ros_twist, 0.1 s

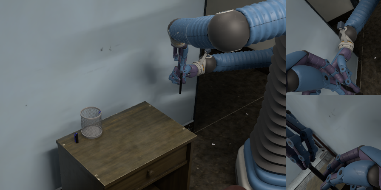R 589 -9 584, 9 100 1, 100 -9 0, 6, tips 15 31 144, 24 52 143, 6 52 142, -10 36 58. L 593 0 651, -3 3 -100, 2 100 3, 10, tips 15 -31 144, 23 -56 143, 6 -56 142, -8 -32 71. Camera 628 1658 1560, 6 -84 -54, -100 -9 2

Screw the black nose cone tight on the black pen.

right_twist: {linear: {x: 0.000, y: 0.000, z: 0.000}, angular: {x: 0.00, y: 0.00, z: 0.00}}
right_gripper: {position: 0.000}
right_thumb: {thumb_x: 0.000, thumb_y: 0.000, thumb_z: 0.000}
right_index: {index_x: 0.000, index_y: 0.000, index_z: 0.000}
right_middle: {middle_x: 0.000, middle_y: 0.000, middle_z: 0.000}
right_ring: {ring_x: 0.000, ring_y: 0.000, ring_z: 0.000}
left_twist: {linear: {x: 0.000, y: 0.000, z: 0.000}, angular: {x: 0.00, y: 0.00, z: 0.00}}
left_gripper: {position: 0.008}
left_thumb: {thumb_x: 0.000, thumb_y: 0.000, thumb_z: 0.000}
left_index: {index_x: 0.000, index_y: 0.000, index_z: 0.000}
left_middle: {middle_x: 0.000, middle_y: 0.000, middle_z: 0.000}
left_ring: {ring_x: 0.000, ring_y: 0.000, ring_z: 0.000}
